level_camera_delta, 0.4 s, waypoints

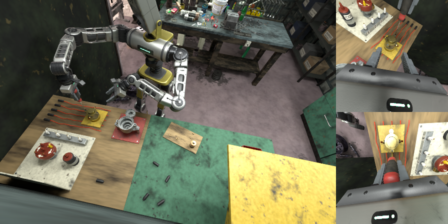R -471 758 581, 1 100 -1, 0 -1 -100, 29. L -298 779 605, -77 61 -19, -24 0 97, 56. Base. Camera 996, 7 83 55, 100 -9 0

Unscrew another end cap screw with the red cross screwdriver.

R499502500501398501490 L499500500500501499500 B500500500
